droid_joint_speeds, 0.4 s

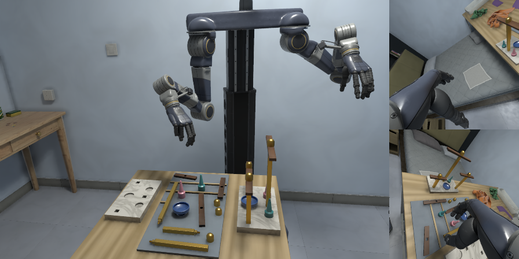R joints 42 6 -2 115 36 -104 -57, 367 -305 190, 0 0 -100, 85 52 0, 46, tips 15 16 124, 24 76 125, 6 77 125, -10 40 66, -21 39 59. L joints 91 60 -64 129 63 -94 20, 372 329 347, 0 0 -100, -100 0 0, 96, tips 15 12 123, 21 -106 124, 4 -106 125, -13 -107 122, -28 -104 102. Torso joints 667. Base. Camera 1386 -288 605, -94 2 -34, 4 100 -5

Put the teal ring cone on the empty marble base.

[-0.22, 0.25, -0.21, -0.63, 0.10, 0.15, -0.43, 0.58, 0.000, 0.008, 0.001, 0.000, -0.005, 0.001, 0.000, 0.000, -0.001, 0.000, 0.001, 0.001, 0.000, 0.000, 0.000, 0.00, 0.00, 0.00, 0.00, 0.00, 0.00, 0.00, 0.00, 0.000, 0.000, 0.000, 0.000, 0.000, 0.000, 0.000, 0.000, 0.000, 0.000, 0.000, 0.000, 0.000, 0.000, 0.000, 0.000, 0.000, 0.000, 0.000]
